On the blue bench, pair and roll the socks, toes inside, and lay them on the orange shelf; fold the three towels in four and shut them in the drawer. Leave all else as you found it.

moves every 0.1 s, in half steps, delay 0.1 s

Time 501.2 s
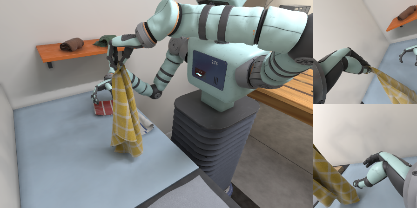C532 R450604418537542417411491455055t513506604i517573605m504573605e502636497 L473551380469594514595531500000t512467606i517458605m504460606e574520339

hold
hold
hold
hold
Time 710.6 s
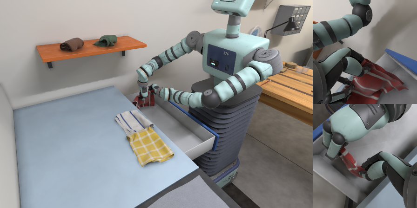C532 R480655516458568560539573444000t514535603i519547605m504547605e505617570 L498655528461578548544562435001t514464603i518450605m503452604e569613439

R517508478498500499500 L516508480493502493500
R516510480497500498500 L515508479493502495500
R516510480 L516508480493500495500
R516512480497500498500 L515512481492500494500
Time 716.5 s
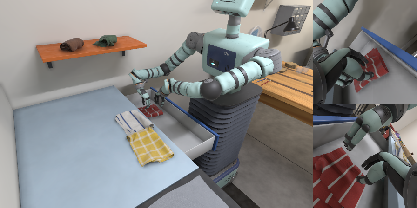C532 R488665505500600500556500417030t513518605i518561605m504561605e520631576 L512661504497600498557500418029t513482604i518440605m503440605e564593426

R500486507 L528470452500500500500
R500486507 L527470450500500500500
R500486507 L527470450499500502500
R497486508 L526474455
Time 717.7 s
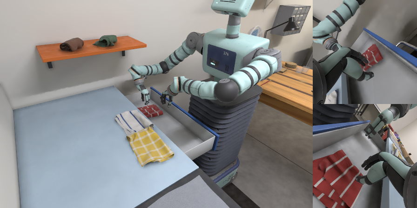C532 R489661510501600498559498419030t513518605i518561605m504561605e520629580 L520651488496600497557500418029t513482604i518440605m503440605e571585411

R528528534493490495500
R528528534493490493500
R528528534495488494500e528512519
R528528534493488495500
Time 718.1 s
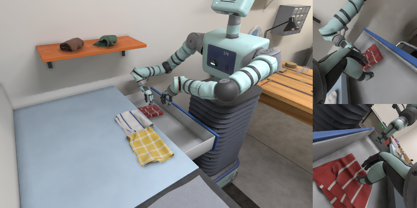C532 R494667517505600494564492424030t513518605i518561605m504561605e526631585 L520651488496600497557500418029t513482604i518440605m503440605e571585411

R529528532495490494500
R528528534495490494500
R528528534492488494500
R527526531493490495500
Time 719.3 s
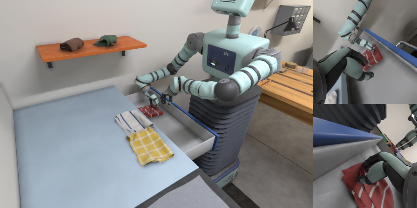C532 R502681526513598488571482432030t513518605i518561605m504561605e535635588 L520651488496600497557500418029t513482604i518440605m503440605e571585411

hold
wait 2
R504502498t500502500m500499500e505504493
R505502496t500506499i500497499m500498499
R505502496t500503500i500498500m500497500
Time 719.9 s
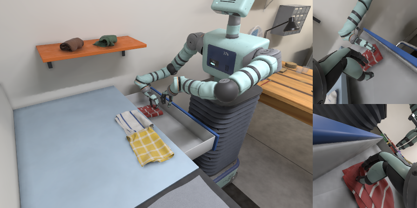C532 R502681526513598488571483432029t513519605i518560605m504560605e535635587 L520651488496600497557500418029t513482604i518440605m503440605e571585411

R505502496t500502500i500499500m500499500
R505502496t500505499i500497500m500498500
R505502496t501510498i500494499m500497499
R505502496t501510498i500493499m500496499
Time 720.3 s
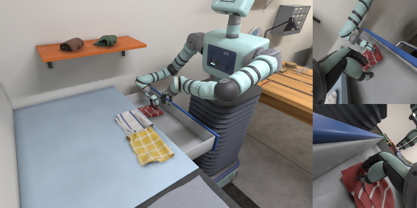C532 R503681525513598488571483432021t513524604i518557605m504558605e536636587 L520651488496600497557500418029t513482604i518440605m503440605e571585411

R506502495t501508498
R506502495t500505498i500496499m500497499
R505502496t500504499i500497499m500497499
R505502496
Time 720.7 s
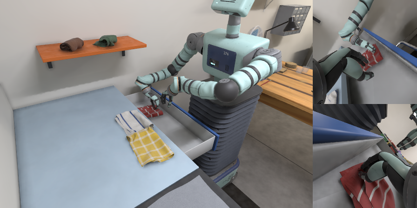C532 R504681524513598488571483432007t514533602i518551604m504554604e536636587 L520651488496600497557500418029t513482604i518440605m503440605e571585411

R505502496m500498500
Rt500501500i500499500
R503500499t500501500i500498500
Rt500502500m500499500
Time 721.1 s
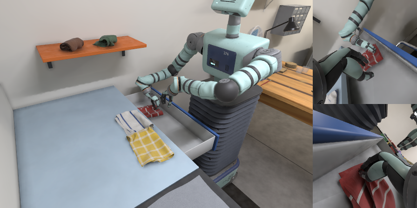C532 R504681524513598488571483432002t514535602i518548603m504551604e536636587 L520651488496600497557500418029t513482604i518440605m503440605e571585411

Rm500498500
Ri500498500
Rt500502499m500498500
hold
R501498503t500503499i499498499m500498500
R499494504
R498492506
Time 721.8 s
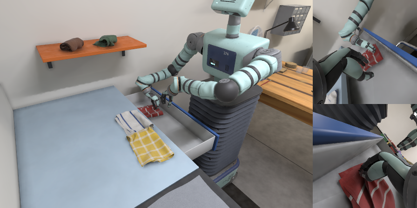C532 R504681524513598488571483432000t514536602i517547604m504549604e536636587 L520651488496600497557500418029t513482604i518440605m503440605e571585411

R497492505i500498500
hold
hold
Rt500503499i500497499
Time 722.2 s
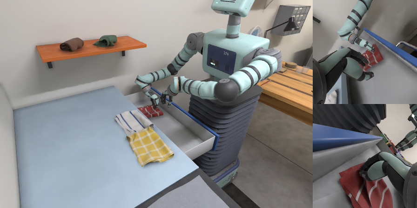C532 R503679525513598488571483432000t514536602i517547604m504549604e535635588 L520651488496600497557500418029t513482604i518440605m503440605e571585411

Rm500498500
R502500501
R500500507
R495500514502502501500t500504499
R493500514
R493500514501502503500
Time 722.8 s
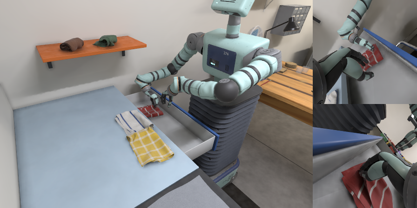C532 R502679527512599489571483431000t514536602i517547604m504548605e535634589 L520651488496600497557500418029t513482604i518440605m503440605e571585411

R494500515502502504500i500497499
R494500515m500498499
R494500515502500501500t500504499
R494500515502502501500
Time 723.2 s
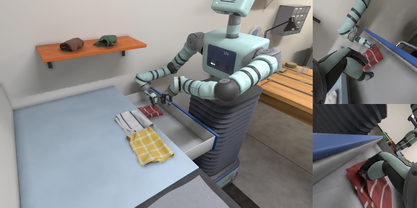C532 R500679531510599490571485431000t514537602i517547604m504548605e535633591 L520651488496600497557500418029t513482604i518440605m503440605e571585411

R493500514503502502500
R494502513
R495502514501502503500i500496499
R495500514501502503500
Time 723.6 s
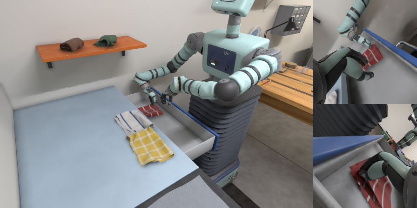C532 R499679534509599491570487429000t514537602i517547604m504548605e535632593 L520651488496600497557500418029t513482604i518440605m503440605e571585411

R497500508
R501500503t500505498m500497499
hold
hold
hold
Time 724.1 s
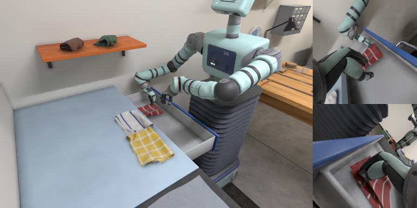C532 R498679535508599491570488429000t514537602i518546604m504547605e535632594 L520651488496600497557500418029t513482604i518440605m503440605e571585411

R503502502503500502500
R505504506505500503500e507504500
R506506509504500505500
R507506507504500505500t500504499m500498499
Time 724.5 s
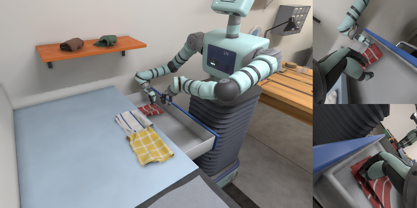C532 R498680536506600493570491429000t514537602i518546604m504547605e537633594 L520651488496600497557500418029t513482604i518440605m503440605e571585411

R504504505t500503499i500497499
R501502503502500501500t500502499i500498499m500499499
R499500502t499500500i500499500m500499500
R499500502t499495501i500502500m500502500
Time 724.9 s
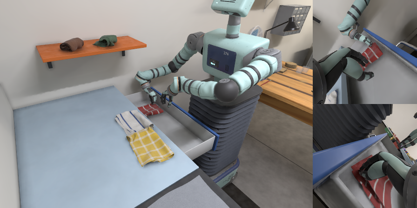C532 R498680537505600495570493429000t514536603i518547604m503548605e537633594 L520651488496600497557500418029t513482604i518440605m503440605e571585411

R498500503t499490502i500506501m500505501
Ri500504501m500504501
R501500503t500490501i500507501m500506500
R499498504t500494500
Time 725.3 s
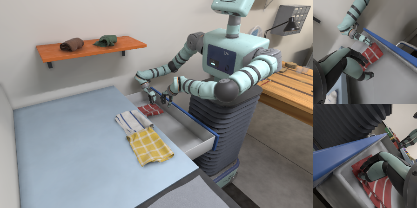C532 R498680538505600495570493429013t513527604i518552605m503552605e537632594 L520651488496600497557500418029t513482604i518440605m503440605e571585411

R497490505
R494482508
R493478510
R492476504
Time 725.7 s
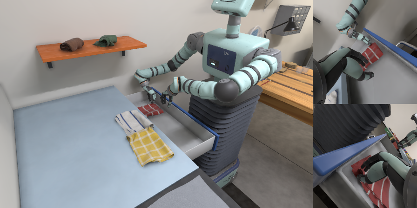C532 R496675540505600495570493429020t513523604i518556606m503555605e535630597 L520651488496600497557500418029t513482604i518440605m503440605e571585411

R493468485502504501500
R493458464503510502500
R493454457503512502500
R494454455503512502500e476494486
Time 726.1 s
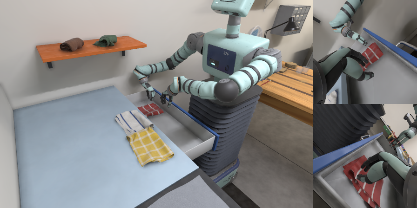C532 R494667534503600497566496425020t513523604i518556606m503555605e531627597 L520651488496600497557500418029t513482604i518440605m503440605e571585411

R494454455503510502500
R494454455502510504500
R494454455502512504500
R494458459501510503500
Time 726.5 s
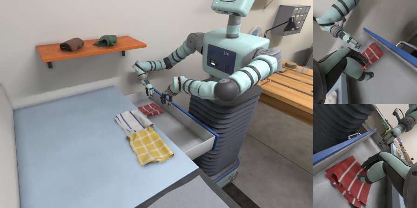C532 R492655522500600500558500419020t513523604i518556606m503555605e524625593 L520651488496600497557500418029t513482604i518440605m503440605e571585411

R497476476502506501500
R501494491
hold
R502500501
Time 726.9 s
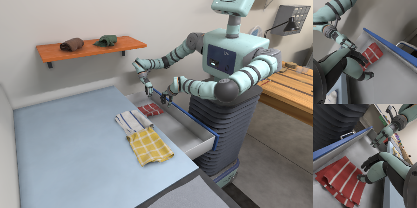C532 R492653520500600501557501418020t513523604i518556606m503555605e522624592 L520651488496600497557500418029t513482604i518440605m503440605e571585411

R501498498t500497500i500502499m500503500 L506500495
R496490481499502502500 L520490470
R493480461498502503500i500503500 L537480443501500498500
R493474454497502505500t500497500i500504500m500503500 L543474430
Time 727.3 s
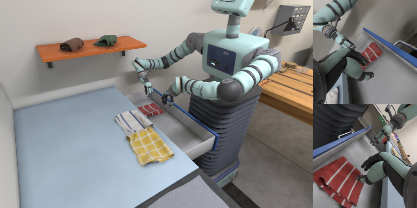C532 R490651516499600500556500417025t513521604i518558605m503558605e519623589 L524648482496600497557500418029t513482604i518440605m503440605e576583404

R493474454497504505500t500497500m500503500e478502465 L543474430502500497500
R492474456497504505500t500495500i500504500m500505500e477502463 L545474431
R490474454t500497500m500503500 L545474431
R490474454498502503500t500495500i500505500m500505500 L543474430501500496500
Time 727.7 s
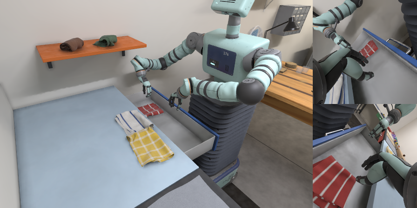C532 R488645506496600498554500416033t512517604i518562605m503562605e514623581 L533642466497600499557501418029t513482604i518440605m503440605e589576392

R492474456497504505500t500497500i500503500m500502500 L543476430
R492474456497502505500t500495500i500505500m500505500 L545476431502500497500
R492476456497502505500 L545476431
R488486460 L544480428
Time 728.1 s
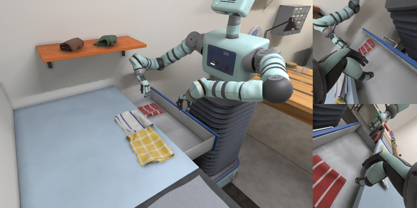C532 R486639495493600496553501415042t512512604i518567605m503567605e509621574 L543636451499600500557501418029t513482604i518440605m503440605e605569384

R484496467496502502500 L548486426e581474480
R483500469496502502500 L549490425
R484500470496502502500 L549490425
R484500470498502503500e495504465 L547490423
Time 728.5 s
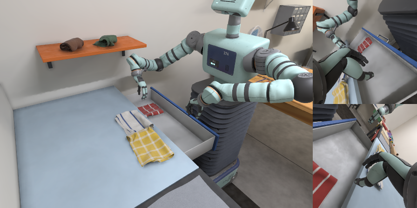C532 R481638488492599494552499414044t512511604i518568605m503568605e507620566 L553633434499600500557501418029t513482604i518440605m503440605e624564381

R484500470498502503500 L547490423
R484500467 L547488423
R483500469498502503500 L547488423
R484502470496502502500 L546490425
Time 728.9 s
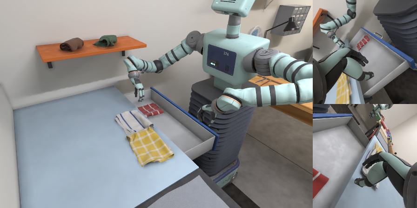C532 R477638480490599493551499414044t512511604i518568605m503568605e505620559 L564630416499600500557501418029t513482604i518440605m503440605e641561382

R484500470496502502500 L548490426
R483500472 L548490426
R481500470498502503500 L546490425
R483500469 L546490425
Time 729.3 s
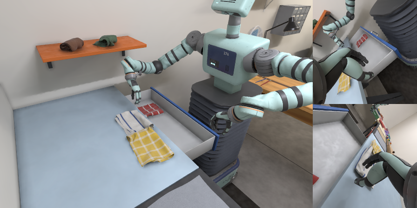C532 R473638473489599491550498413044t512511604i518568605m503568605e504619552 L574628399499600500557501418029t513482604i518440605m503440605e652558385

R484502470498502503500 L546488425
R484500470 L548488426
R483500472497502501500 L546490430
R487500479497502501500 L534494446
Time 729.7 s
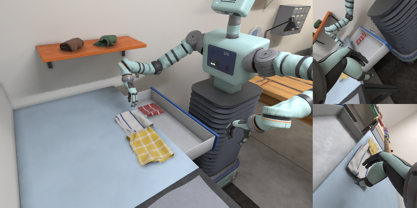C532 R469638466488599490549497413044t512511604i518568605m503568605e503616544 L584625383499600500557501418029t513482604i518440605m503440605e658555387

R493500485 L525494464
R492502490498500503500 L519496472e507512500
R492500490 L516496472e511530498
R495500489499502502500 L518498474e511534498
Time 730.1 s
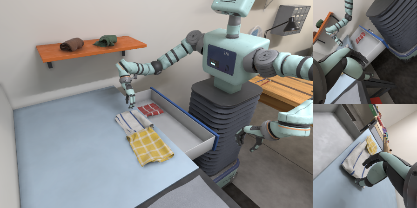C532 R467638463486598489548497413044t512511604i518568605m503568605e503615541 L589624375499600500557501418029t513482604i518440605m503440605e660558387

L513500485
L504500498
hold
hold
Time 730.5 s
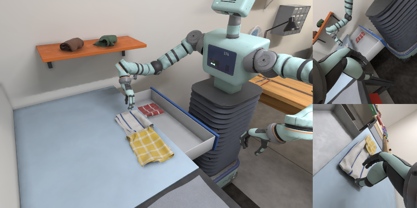C532 R467638462486598489548497412044t512511604i518568605m503568605e503615541 L591623372499600500557500418029t513482604i518440605m503440605e661560388

hold
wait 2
L499500504
hold
hold
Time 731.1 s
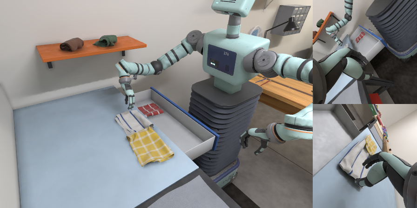C532 R467638462486598489548497412044t512511604i518568605m503568605e503615541 L590623373499600500557500418029t513482604i518440605m503440605e661560388

L501502503
hold
R501508498t500501500i500499500m500499500
R501522496498502499500
R500530493t500502500
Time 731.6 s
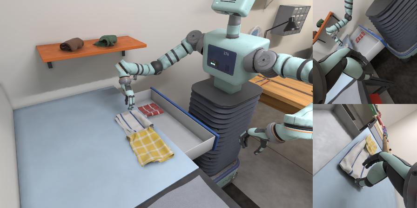C532 R467640461486598488547496412043t512512604i518567605m503568605e504616540 L590623373499600500557500418029t513482604i518440605m503440605e661560388

R501532491498502499500t501507500i500496500m500498500
R503530492t500502500i500499500m500499500
R501524498t501507500i500495500m500497500
R500520500t500497500i500501500m500499500
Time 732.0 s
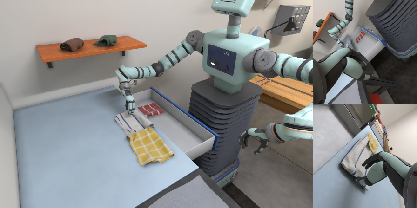C532 R467646460487598488546495411037t513516604i518565605m503566605e505617538 L590623373499600500557500418029t513482604i518440605m503440605e661560388

R500520500e508508491
R499520502
R499518502
R499514502
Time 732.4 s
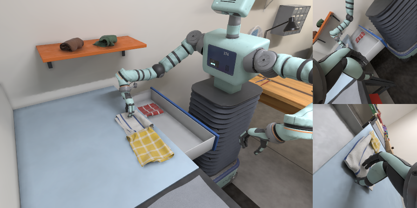C532 R467650459487598488546495411040t513513604i518566605m503565605e507619537 L590623373499600500557500418029t513482604i518440605m503440605e661560388

hold
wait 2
Rt500502500i500498500m500498500
Rt500507500i500496500
Rt501514498i500492499m500496499
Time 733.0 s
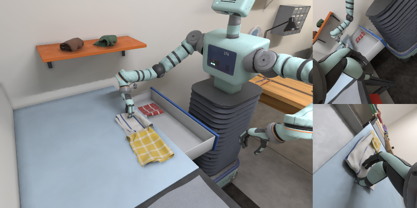C532 R467651459487598488546495411039t513513604i518565605m503564605e507619537 L590623373499600500557500418029t513482604i518440605m503440605e661560388

Rt501519496i500488498m500494499
Rt501516496i500488498m500494499
R501504503t500509498m500495499
Rt500502500i500496500m500497500
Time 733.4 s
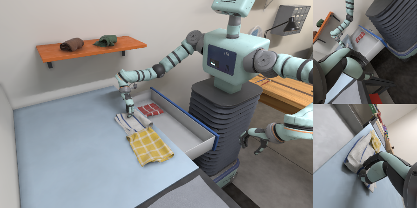C532 R467651459487598488546495411013t514531601i518555603m503558604e507619537 L590623373499600500557500418029t513482604i518440605m503440605e661560388

Rt500498502
Rm500498501
hold
Rt500501500i500498500m500498500
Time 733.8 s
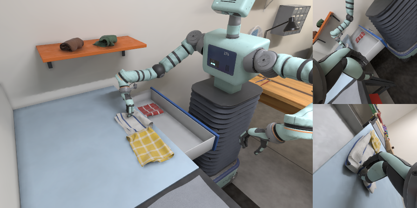C532 R467651459487598488546495411012t513530603i518553604m503555605e507619537 L590623373499600500557500418029t513482604i518440605m503440605e661560388

Rt500502499i500497500m500497499
Rt500503499i500496500
Rt501509497i500493498m500496499
Rt501511496i500491497m500496499
Rt501511496m500496499
